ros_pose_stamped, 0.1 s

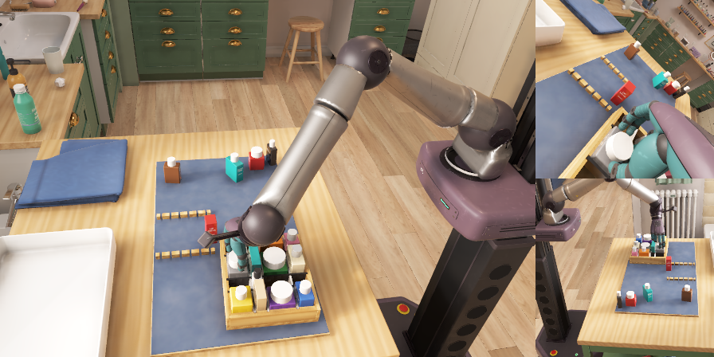R 615 64 93, -1 -1 -100, 18 -98 0, 47, tips 15 16 125, 24 78 125, 6 77 126, -10 39 64, -21 39 58. Base. Camera 707 745 872, -17 -76 -63, -98 17 6
pose: {position: {x: 0.6148, y: 0.0640, z: 0.0926}, orientation: {x: 0.996, y: 0.089, z: -0.008, w: 0.003}}
gripper: {position: 0.0468}
thumb: {thumb_x: 0.0150, thumb_y: 0.0157, thumb_z: 0.1245}
index: {index_x: 0.0241, index_y: 0.0776, index_z: 0.1255}
middle: {middle_x: 0.0064, middle_y: 0.0774, middle_z: 0.1255}
ring: {ring_x: -0.0095, ring_y: 0.0395, ring_z: 0.0637}
little: {little_x: -0.0214, little_y: 0.0389, little_z: 0.0584}
base: {forward: 0.0000, left: 0.0000, turn_left: 0.000}

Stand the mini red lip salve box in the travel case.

pose: {position: {x: 0.6149, y: 0.0635, z: 0.1129}, orientation: {x: 0.996, y: 0.089, z: -0.008, w: 0.003}}
thumb: {thumb_x: 0.0147, thumb_y: 0.0152, thumb_z: 0.1245}
index: {index_x: 0.0241, index_y: 0.0779, index_z: 0.1255}
middle: {middle_x: 0.0063, middle_y: 0.0777, middle_z: 0.1255}
ring: {ring_x: -0.0095, ring_y: 0.0395, ring_z: 0.0653}
little: {little_x: -0.0213, little_y: 0.0390, little_z: 0.0591}
base: {forward: -0.0001, left: -0.0002, turn_left: 0.000}
